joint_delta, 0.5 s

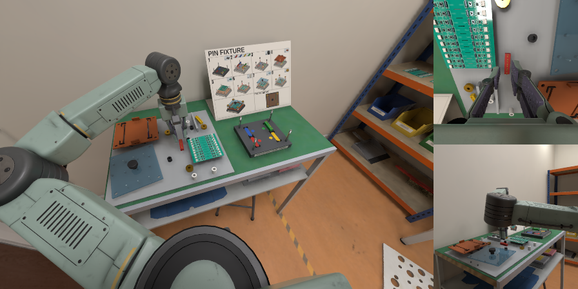R joints -60 99 77 108 78 99 124, 690 38 74, 0 -1 -100, -11 99 -1, 22. Torso joints 555. Base. Camera 233 -15 503, 66 -13 -74, -19 -98 0

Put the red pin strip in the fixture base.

R496494506504509498521500
